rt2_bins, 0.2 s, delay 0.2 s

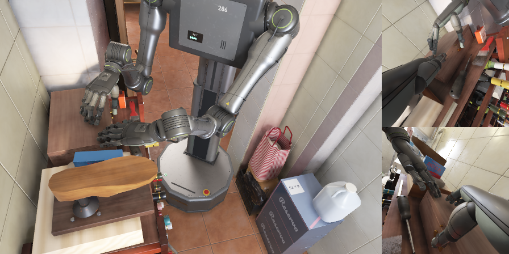R 559 -217 95, 42 13 -90, 90 7 43, 113, tips 17 -7 148, 25 124 148, 5 125 149, -15 125 145, -33 123 122. L 619 -53 63, 2 -16 -99, -11 98 -16, 35, tips 66 -124 88, 32 -171 115, 3 -182 122, -21 -173 116, -47 -146 102. Camera 1063 289 771, -65 -22 -73, -40 91 8

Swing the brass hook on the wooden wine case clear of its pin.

0 128 126 134 130 130 130 0 128 128 128 128 128 128 128 128 128 128 128 128 128 128 128 128 128 128 128 128 128 210 128 128 128 128 128 128 129 128 129 128 128 128 128 128 128
